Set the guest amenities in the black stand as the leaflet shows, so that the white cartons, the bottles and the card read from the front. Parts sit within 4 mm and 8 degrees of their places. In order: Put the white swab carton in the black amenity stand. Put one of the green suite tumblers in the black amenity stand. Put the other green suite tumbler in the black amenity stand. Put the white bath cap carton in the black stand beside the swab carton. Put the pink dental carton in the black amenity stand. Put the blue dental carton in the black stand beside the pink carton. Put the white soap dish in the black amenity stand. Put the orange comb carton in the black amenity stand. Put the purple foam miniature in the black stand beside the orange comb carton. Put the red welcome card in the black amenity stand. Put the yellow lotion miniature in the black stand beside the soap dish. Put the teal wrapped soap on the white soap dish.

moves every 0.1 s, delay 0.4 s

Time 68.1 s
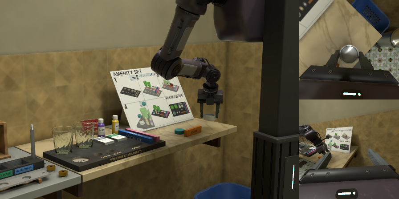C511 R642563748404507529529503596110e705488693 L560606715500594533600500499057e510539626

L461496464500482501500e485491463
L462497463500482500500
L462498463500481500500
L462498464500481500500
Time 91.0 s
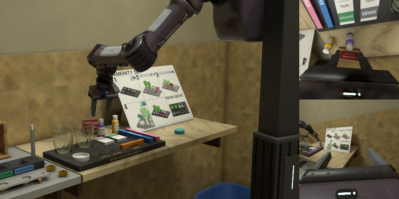C511 R642563748405507529529503596110e705488693 L446599681483595527415500447052e491528594

L500511499
hold
L500501498
hold
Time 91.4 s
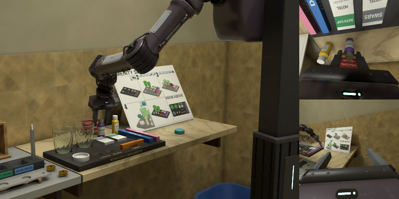C511 R642563748405507529529503596110e705488693 L446609681483595527415500447042e492529595

hold
hold
hold
hold
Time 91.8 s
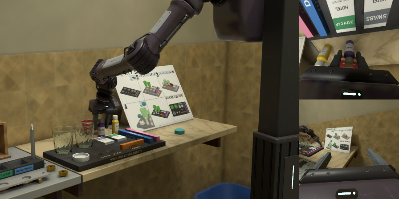C511 R642563748405507529529503596110e705488693 L446611681483595527415500447042e492529595

L500499500
hold
hold
hold
L500499498500500500497
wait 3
L500500499500500500497
hold
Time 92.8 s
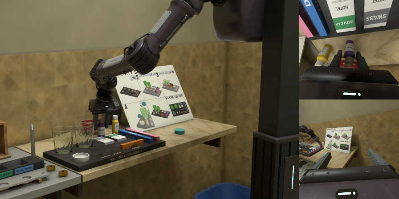C511 R642563748405507529529503596110e705488693 L446611681483595527415500447042e492529595

L500499500500500500497
hold
L501500499500500500497
hold
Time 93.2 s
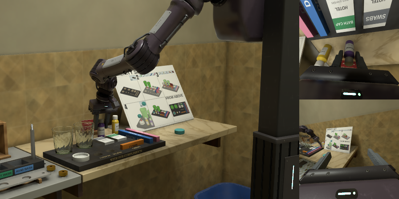C511 R642563748405507529529503596110e705488693 L446611681483595527415500447036e492529595

L500500498500500500497
hold
L500499499500500500497
L500499499500500500497
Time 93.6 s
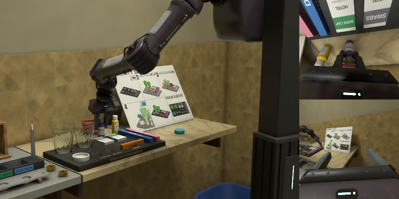C511 R642563748405507529529503596110e705488693 L446611681483595526415500447030e492529596

L500499499501500500497
L500499499501500500497
L500499499500500500497
L500499499500500500497
L500500499500500500497
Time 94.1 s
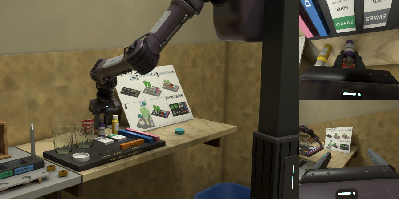C511 R642563748405507529529503596110e705488693 L446611681483595527415500447029e492529595

L500496499500500500497
L500489499500500500497
L501480495500499500497
L503473489500498500497
L505472479501496500497
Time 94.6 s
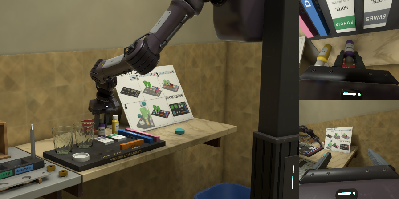C511 R642563748405507529529503596110e705488693 L446611681483595527415500447029e492529595

L508476465500493500497
L511483455500491500497e513493462
L512491451500490500497
L513499449500490499497
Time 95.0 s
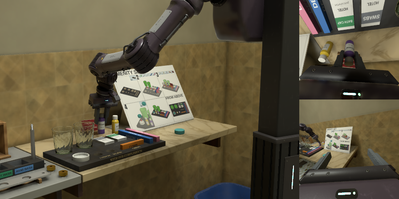C511 R642563748405507529529503596110e705488693 L447602678482595527416500445029e492527589

L512503449500490499497
L512506449500490500497
L513507449500490500497
L512507452500490500497
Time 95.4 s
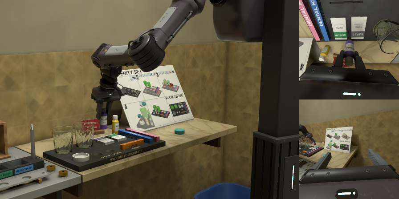C511 R642563748404507529529503596110e705488693 L452596659479595524425500434029e500523571

L510508458500491500497
L508510466500493500497
L506511477500496500497
L504509487499498500497
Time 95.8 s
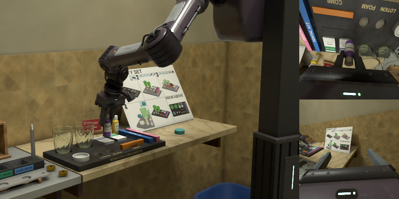C511 R642563748404507529529503596110e705488693 L457598637476595521436501423029e514517556

L501505494499499500497
hold
hold
hold
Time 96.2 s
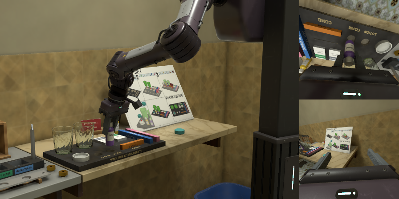C511 R642563748405507529529503596110e705488693 L461603623474595518443500418029e521515551

L500502500501500500500
L500506500
L500508499501500500497
L500508499501500501497
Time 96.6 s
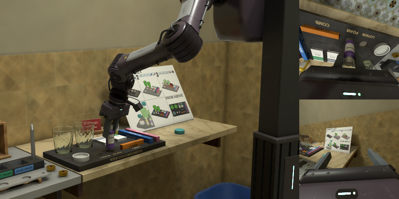C511 R642563748405507529529503596110e705488693 L461603623474595518443500418029e522515551

L501508500500500500497
L501507500500500500497
L500505499
L500504499500500500497
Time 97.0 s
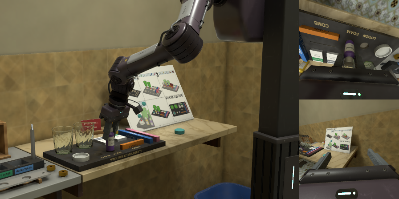C511 R642563748405507529529503596110e705488693 L461607623474595519443501418029e522516551

L500502499500500500497
L500500499500500500497
hold
hold
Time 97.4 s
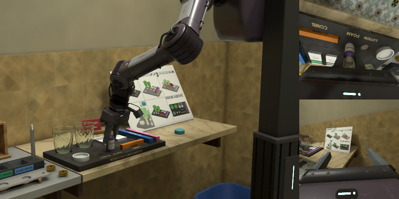C511 R642563748405507529529503596110e705488693 L461609624474595518443501418029e522517552

L500500499500500500515
hold
hold
hold
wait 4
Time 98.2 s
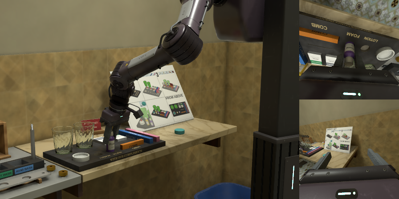C511 R642563748405507529529503596110e705488693 L461609623474595518443500418034e522517552

L500491499500500500510
L500481499
L500471499e499491494
L499465502501499500500e497492496
L494468515502493499500e489504506
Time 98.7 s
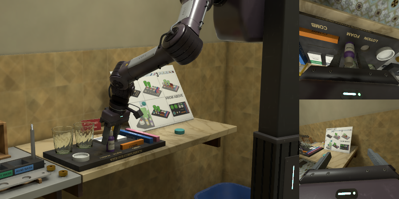C511 R642563748405507529529503596110e705488693 L461608623474595518443500418054e522516552

L489476529503487497500e479516519
L485485537504484497500
L485493539504483497500
L486498539504482497500
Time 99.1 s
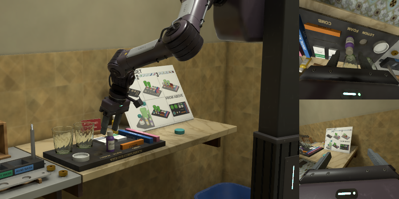C511 R642563748404507529529503596110e705488693 L460594626474595519447502415054e520515551

L486500539504482497500
L486501538505483497500
L487502538505483497500
L487503538505483498500
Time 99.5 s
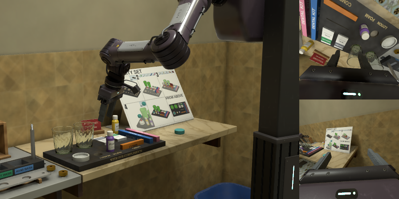C511 R642563749405507529529503596110e705488693 L454590643473595517470509405054e510525565

L486504539504483498500
L486505539504483497500
L486504539505483498500
L487505538505483498500
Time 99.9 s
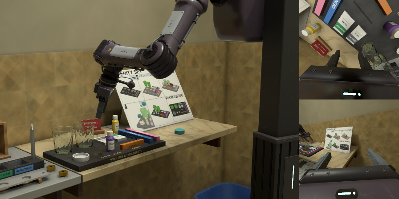C511 R642563748405507529529503596110e705488693 L448591658473595517494516401054e504533582

L487505537505483498500
L487506535505484498500
L488507532505486498500
L490509526504488499500
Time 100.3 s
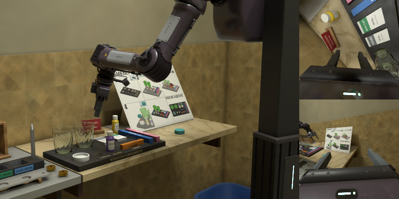C511 R642563748405507529529503596110e705488693 L441594678472595515523522405054e501536600

L493510518503492500500
L496506508501496500500
hold
hold
